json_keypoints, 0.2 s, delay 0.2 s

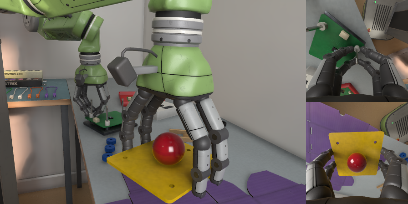R 588 -255 115, 0 0 -100, -85 52 0, 110, tips 19 -63 147, 18 63 147, -18 63 147, -18 -63 147. L 288 108 43, -1 11 -99, -100 -8 0, 13, tips 18 14 146, 18 -14 146, -18 -6 146, -18 9 146. Base. Camera 632 -545 270, -22 94 -26, 97 24 4
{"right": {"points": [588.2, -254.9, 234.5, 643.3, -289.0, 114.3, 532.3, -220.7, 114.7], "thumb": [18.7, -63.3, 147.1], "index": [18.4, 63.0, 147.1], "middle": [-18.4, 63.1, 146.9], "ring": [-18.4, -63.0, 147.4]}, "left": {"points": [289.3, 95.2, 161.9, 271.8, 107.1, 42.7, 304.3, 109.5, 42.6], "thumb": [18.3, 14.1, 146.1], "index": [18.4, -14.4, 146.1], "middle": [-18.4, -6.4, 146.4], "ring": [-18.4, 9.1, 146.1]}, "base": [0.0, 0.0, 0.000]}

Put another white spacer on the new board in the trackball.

{"right": {"points": [588.4, -255.0, 234.9, 637.3, -285.2, 114.7, 538.6, -224.6, 115.1], "thumb": [18.7, -48.1, 148.7], "index": [18.4, 35.1, 149.1], "middle": [-18.4, 35.2, 148.9], "ring": [-18.4, -30.8, 149.4]}, "left": {"points": [289.1, 95.9, 174.1, 267.9, 107.4, 54.8, 307.8, 110.5, 54.8], "thumb": [18.3, 18.6, 146.1], "index": [18.4, -18.0, 146.0], "middle": [-18.4, -17.7, 146.3], "ring": [-18.4, 17.4, 146.1]}}
